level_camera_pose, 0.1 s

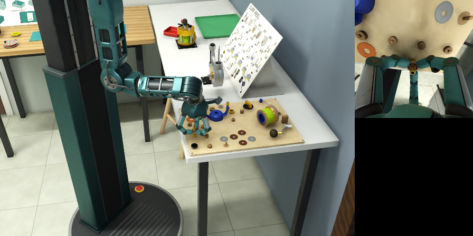R 38 857 1124, 0 100 0, -21 0 -98, 19, tips 0 -19 137, 13 8 135, -16 9 136. Base. Camera 883, -2 57 82, 100 3 0
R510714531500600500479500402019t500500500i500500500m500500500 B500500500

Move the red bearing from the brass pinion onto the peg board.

R510709531500600500479500402004t500504497i496498498m506497496
